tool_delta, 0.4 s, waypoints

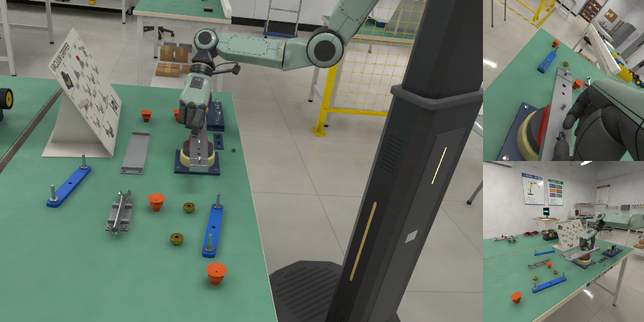R -68 543 1132, -2 100 -6, -15 -6 -99, 9, tips 22 36 129, 23 76 131, 8 52 90, -13 48 80. Base. Camera 1432, 6 48 87, 99 -11 0

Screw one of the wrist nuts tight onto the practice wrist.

R502501500500504442501t500499500i500501500m500500500r500500500 B500500500
